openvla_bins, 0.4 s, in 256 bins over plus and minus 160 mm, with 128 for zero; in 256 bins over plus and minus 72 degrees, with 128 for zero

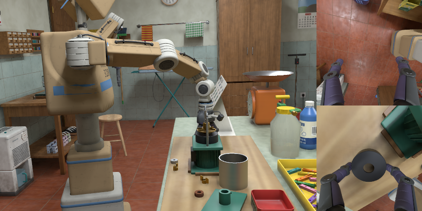R 202 160 1329, 5 98 19, -78 16 -61, 77, tips 0 -48 146, 0 45 147. L -258 -147 2072, 5 98 19, 15 18 -97, 126, tips 0 75 146, 0 -74 147. Base. Camera 470, -5 -98 -19

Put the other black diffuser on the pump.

123 68 104 128 128 128 125 128 128 128 128 128 128 128 128 128 128 128 128 255 128 128 128 128 128 128 128 128 128
